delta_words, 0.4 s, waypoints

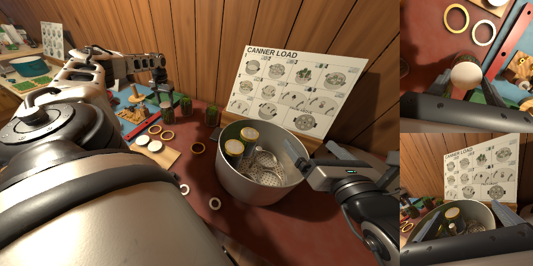R 292 272 229, 5 17 98, 100 0 -5, 105. L -186 391 628, -1 100 0, -94 -1 34, 66. Base. Head 49 45. Camera 525, 0 70 71, 100 0 0

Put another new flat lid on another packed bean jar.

L right 0 open 21 B500500500
